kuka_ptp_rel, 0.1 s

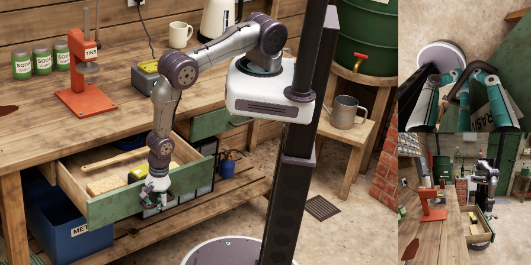R joints -43 94 83 2 89, 311 233 745, 1 1 -100, 70 -72 0, 5, tips 0 -10 122, 8 5 122, -7 4 122. Torso joints 796. Camera 75 1545 1865, 8 -84 -54, -99 -15 8

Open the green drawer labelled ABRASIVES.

PTP_REL {A1 0.02, A2 -0.48, A3 0.84, A4 -0.33, A5 -0.01}
GRIP(29.6)
SET_thumb({thumb_x 0.0, thumb_y -2.4, thumb_z -0.1})
SET_index({index_x 1.6, index_y 0.9, index_z 0.4})
SET_middle({middle_x -1.6, middle_y 1.0, middle_z 0.4})
